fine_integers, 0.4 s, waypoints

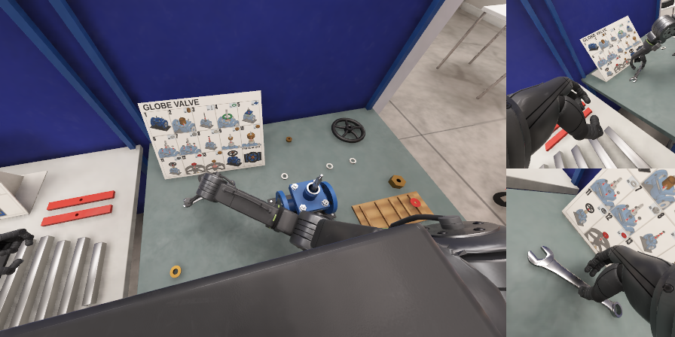R 459 85 29, -3 3 -100, 98 22 -2, 27, tips 13 20 104, 20 59 105, 6 59 106, -8 34 55, -18 33 50. L 301 482 207, 0 -40 -92, -93 33 -14, 15, tips 14 -20 90, 14 -59 92, 6 -36 62, -8 -34 55, -18 -33 50. Base. Head -13 58. Camera 119 -12 682, 51 -12 -85, -23 -97 0
45902,8545,2936,-19383,-24176,-136,2652,1257,1973,10423,2002,5853,10508,591,5918,10573,-843,3420,5490,-1818,3260,4958,30097,48202,20693,16303,-23634,4906,1487,1388,-2002,9033,1419,-5859,9170,552,-3638,6212,-796,-3402,5515,-1799,-3293,4968,0,0,0,-2309,10137

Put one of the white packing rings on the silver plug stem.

45860,8582,13597,-19379,-24174,-142,2646,1246,1929,10373,1999,5860,10506,492,5819,10473,-844,3421,5505,-1763,3278,4879,30085,48194,31401,16301,-23637,4911,1496,1389,-1937,9085,1354,-5918,9180,553,-3675,6197,-797,-3411,5511,-1777,-3289,4896,5,0,3,-2297,10129
